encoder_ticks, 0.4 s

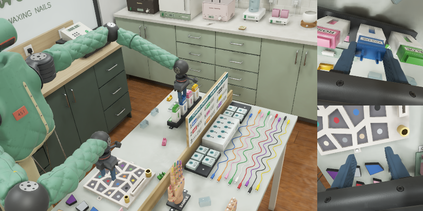R joints 93 30 -115 129 -103 70 23, 515 -20 148, 0 -1 -100, 98 -21 0, 50. L joints 84 80 -101 95 87 -73 3, 675 680 141, 0 0 -100, -22 -97 0, 46. Torso joints 827. Base. Camera 1163 -902 1246, -31 76 -57, 94 32 -9
3112,2394,735,3517,872,2845,2306,50,3002,2960,897,3132,3039,1221,2079,46,827,0,0,2048

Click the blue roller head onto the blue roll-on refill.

3112,2397,734,3520,870,2845,2307,50,3000,2962,896,3134,3037,1224,2080,64,827,0,0,2048
